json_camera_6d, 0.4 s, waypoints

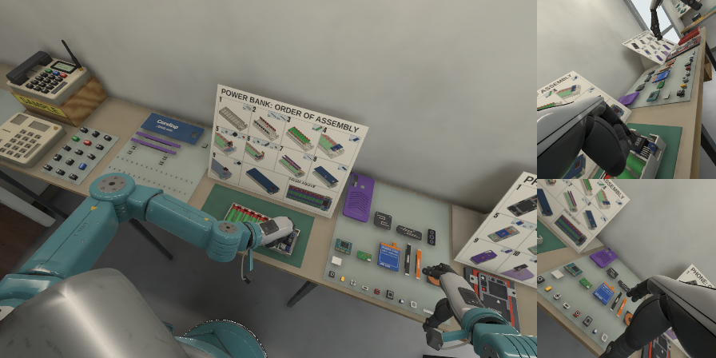R 351 261 579, -5 51 86, 33 -80 50, 96, tips 15 -12 123, 21 106 124, 4 106 125. L 50 164 737, 28 41 87, -81 59 -2, 0, tips 21 -44 80, 17 -47 124, 6 -43 74. Base. Camera 1620, 5 -52 -86
{"right": {"position": [0.351, 0.261, 0.579], "rotation": [-0.943, -0.306, 0.132, 0.330, -0.801, 0.500], "gripper": 0.096, "thumb": [0.015, -0.012, 0.123], "index": [0.021, 0.106, 0.124], "middle": [0.004, 0.106, 0.125]}, "left": {"position": [0.050, 0.164, 0.737], "rotation": [0.517, 0.698, -0.495, -0.810, 0.586, -0.020], "gripper": 0.000, "thumb": [0.021, -0.044, 0.080], "index": [0.017, -0.047, 0.124], "middle": [0.006, -0.043, 0.074]}, "base": [0.000, 0.000, 0.000]}

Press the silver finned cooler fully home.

{"right": {"position": [0.351, 0.261, 0.579], "rotation": [-0.943, -0.306, 0.132, 0.330, -0.801, 0.500], "gripper": 0.096, "thumb": [0.015, -0.012, 0.123], "index": [0.021, 0.106, 0.124], "middle": [0.004, 0.106, 0.125]}, "left": {"position": [0.057, 0.171, 0.743], "rotation": [0.518, 0.698, -0.496, -0.809, 0.587, -0.019], "gripper": 0.000, "thumb": [0.021, -0.044, 0.080], "index": [0.017, -0.048, 0.125], "middle": [0.006, -0.043, 0.074]}, "base": [0.000, 0.000, 0.000]}
